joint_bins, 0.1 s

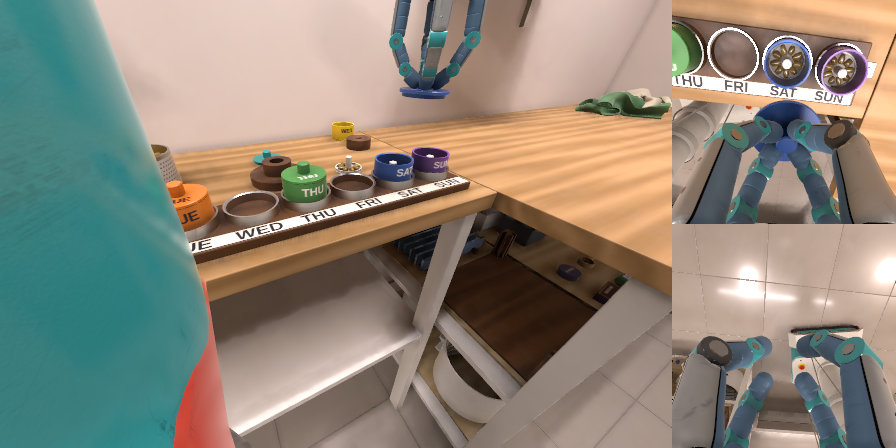R joints 47 128 -74 109 117 -62 -142, 241 -622 103, 1 1 -100, -65 76 0, 30, tips 0 -22 123, 22 0 123, 0 21 123, -22 0 123. L joints 96 75 -82 117 -74 84 102, 405 271 157, 0 0 -100, 75 66 -1, 10, tips 0 13 123, 11 0 122, 0 -10 123, -12 0 123. Torso joints 423. Base. Head 54 34. Camera 129 71 174, 49 66 -56, 80 -59 0

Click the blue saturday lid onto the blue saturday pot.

128 128 128 128 128 128 128 60 128 128 128 128 128 128 128 128 128 128 128 128 127 129 127 128 127 127 142 0 128 128 128 128 128 128 128 128 128 128 129 128 128 128 128 128 128 128
